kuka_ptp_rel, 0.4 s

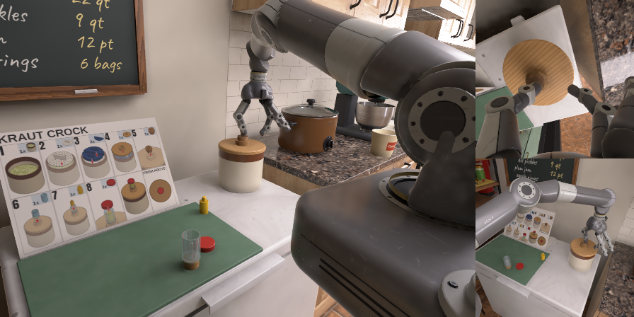R joints -1 67 -47 48 17 94 42, 772 -204 216, 0 2 -100, -22 -97 -2, 50, tips 0 -38 177, 30 124 157, 0 36 178, -30 124 157. Torso joints 882. Camera -83 398 472, 80 -50 -34, -52 -85 5

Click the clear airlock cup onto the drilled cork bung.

PTP_REL {A1 -8.00, A2 -8.11, A3 -1.76, A4 15.40, A5 1.46, A6 -6.30, A7 -6.32}
GRIP(52.7)
SET_thumb({thumb_x 0.0, thumb_y 5.2, thumb_z -2.1})
SET_ring({ring_x 0.0, ring_y 1.3, ring_z -1.1})
